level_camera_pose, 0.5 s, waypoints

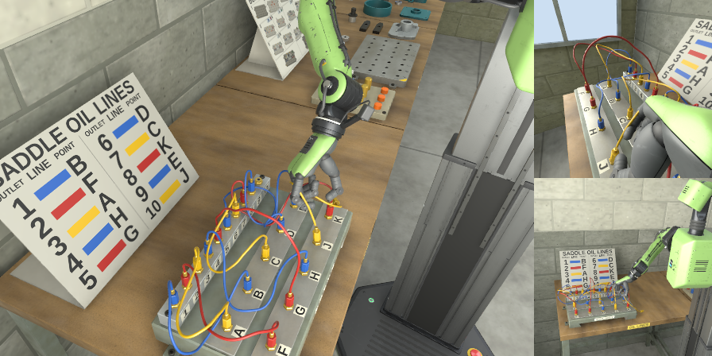R 120 563 570, 30 87 -40, -90 12 -41, 14, tips 17 26 106, 17 66 109, 7 44 74, -10 40 66. Base. Camera 706, 2 65 76, 100 -3 0
R530641393530587460410512459014t500500500i500500500m500500500r500500500 B500500500

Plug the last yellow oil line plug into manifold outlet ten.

R530638392528588462409512460015t499499500i500503498m499499500
